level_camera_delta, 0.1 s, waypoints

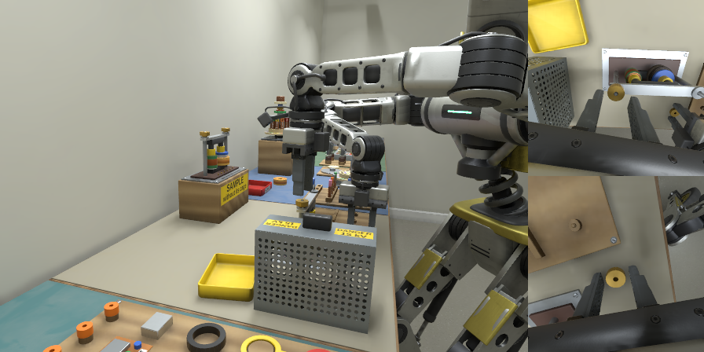R 247 321 815, 0 100 0, 92 0 -40, 36. L 83 176 683, 0 100 0, 49 0 87, 36. Base. Camera 335, 0 22 98, 100 -2 0

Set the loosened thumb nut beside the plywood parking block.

R500479501500500500501 L499522500501499500500 B500500500
